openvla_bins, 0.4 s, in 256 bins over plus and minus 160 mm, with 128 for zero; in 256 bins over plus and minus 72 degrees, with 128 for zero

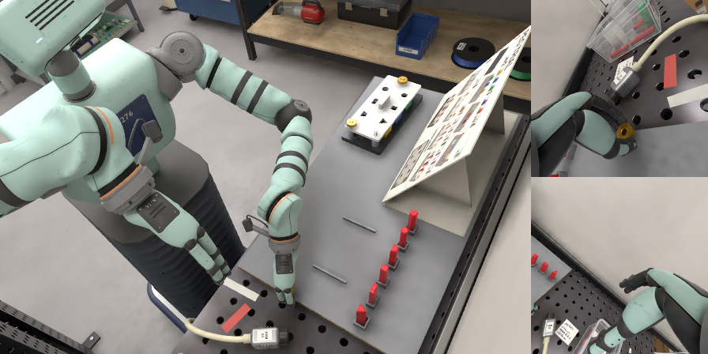R -91 101 540, 17 61 77, 75 43 -51, 81, tips 13 -10 103, 18 89 104, 3 89 105. L 47 244 876, 18 60 78, 1 -79 61, 22, tips 13 -22 104, 17 -57 105, 3 -56 105. Base. Camera 866, -18 -61 -78

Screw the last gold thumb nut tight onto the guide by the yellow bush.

128 128 128 128 128 128 255 128 128 128 128 128 128 128 128 128 124 113 109 128 128 128 14 128 125 127 128 131 128 128 129 128 128 128 128
